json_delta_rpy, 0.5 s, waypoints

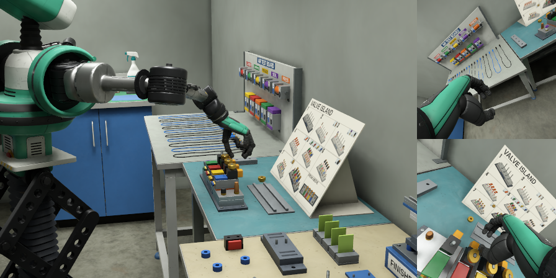R 523 -350 117, 0 0 -100, 86 -51 0, 26, tips 17 30 122, 24 71 125, 6 71 125, -10 40 66, -21 39 60. L 404 304 255, 1 1 -100, -94 35 0, 30, tips 15 -25 124, 24 -69 125, 6 -70 125, -10 -41 66, -21 -39 59. Base. Camera -591 -1512 582, 63 74 -25, 76 -65 -2

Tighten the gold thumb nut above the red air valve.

{"right": {"position": {"x": -18.4, "y": 19.5, "z": 0.5}, "rotation": {"roll": -0.1, "pitch": 0.0, "yaw": 0.1}, "grip": 0.37, "thumb": {"thumb_x": -2.2, "thumb_y": -8.8, "thumb_z": 2.2}, "index": {"index_x": 0.2, "index_y": -0.1, "index_z": -0.1}, "middle": {"middle_x": 0.0, "middle_y": -0.6, "middle_z": 0.2}, "ring": {"ring_x": 0.0, "ring_y": -0.1, "ring_z": -0.1}, "little": {"little_x": 0.2, "little_y": 0.0, "little_z": 0.0}}, "left": {"position": {"x": -0.3, "y": 0.4, "z": 0.0}, "thumb": {"thumb_x": -0.3, "thumb_y": 0.2, "thumb_z": 0.3}, "middle": {"middle_x": 0.1, "middle_y": 0.0, "middle_z": -0.7}, "ring": {"ring_x": 0.0, "ring_y": -0.1, "ring_z": -0.2}, "little": {"little_x": 0.2, "little_y": -0.2, "little_z": 0.1}}}
